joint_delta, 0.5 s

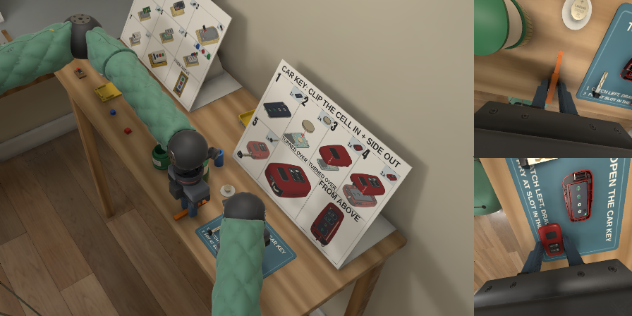R joints 78 53 -82 113 82 -91 139, 713 -244 17, 0 0 -100, 98 18 0, 39. L joints 82 27 -88 110 85 -91 -87, 666 -41 16, -5 -1 -100, 19 -98 0, 22. Torso joints 544. Base. Camera 423 -793 1116, 29 58 -76, 90 -43 1

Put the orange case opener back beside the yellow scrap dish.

R503500496500501502500492 L498500502498503499498486 B500500500
